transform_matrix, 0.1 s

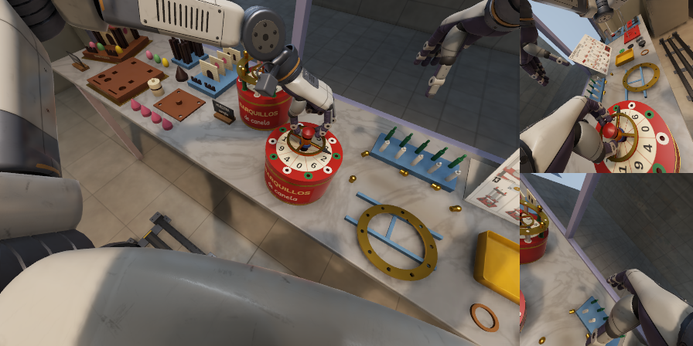R 589 -207 312, 0 0 -100, 100 0 0, 96, tips 15 -12 123, 21 106 124, 4 106 125, -13 107 122, -28 104 102. L 479 0 206, 1 -5 -100, -14 99 -5, 33, tips 15 -23 124, 24 -71 125, 6 -71 126, -10 -40 63, -22 -40 58. Camera 117 19 550, 53 14 -84, 26 -97 0
right matrix: 0.000 1.000 -0.001 0.589 1.000 0.000 0.001 -0.207 0.001 -0.001 -1.000 0.312; gripper: 0.096; thumb: 0.015 -0.012 0.123; index: 0.021 0.106 0.124; middle: 0.004 0.106 0.125; ring: -0.013 0.107 0.122; little: -0.028 0.104 0.102
left matrix: -0.990 -0.142 0.010 0.479 -0.143 0.989 -0.047 0.000 -0.004 -0.048 -0.999 0.206; gripper: 0.033; thumb: 0.015 -0.023 0.124; index: 0.024 -0.071 0.125; middle: 0.006 -0.071 0.126; ring: -0.010 -0.040 0.063; little: -0.022 -0.040 0.058

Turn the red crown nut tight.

right matrix: -0.001 1.000 0.000 0.589 1.000 0.001 0.001 -0.208 0.001 0.000 -1.000 0.311
left matrix: -0.916 -0.401 0.023 0.479 -0.402 0.915 -0.043 -0.001 -0.004 -0.048 -0.999 0.206; thumb: 0.015 -0.022 0.124; ring: -0.010 -0.040 0.065; little: -0.022 -0.040 0.059
